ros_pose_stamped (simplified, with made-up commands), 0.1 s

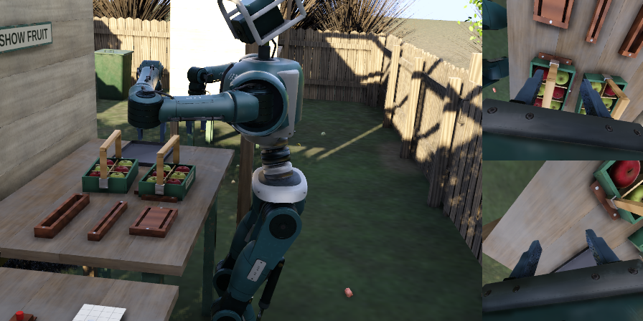R 262 -326 164, 0 0 -100, 59 81 0, 72. L 371 58 231, 0 0 -100, 100 -10 0, 60. Base. Camera 90 1670 685, 0 -95 -31, -100 -1 5
right_pose: {position: {x: 0.2624, y: -0.3257, z: 0.1640}, orientation: {x: -0.308, y: -0.951, z: 0.001, w: 0.002}}
right_gripper: {position: 0.0724}
left_pose: {position: {x: 0.3706, y: 0.0578, z: 0.2312}, orientation: {x: 0.741, y: 0.672, z: 0.001, w: 0.002}}
left_gripper: {position: 0.0602}
base: {forward: 0.0000, left: 0.0000, turn_left: 0.000}

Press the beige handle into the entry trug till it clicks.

right_pose: {position: {x: 0.2626, y: -0.3257, z: 0.1638}, orientation: {x: -0.308, y: -0.951, z: 0.001, w: 0.002}}
left_pose: {position: {x: 0.3727, y: 0.0687, z: 0.2312}, orientation: {x: 0.741, y: 0.672, z: 0.002, w: 0.001}}
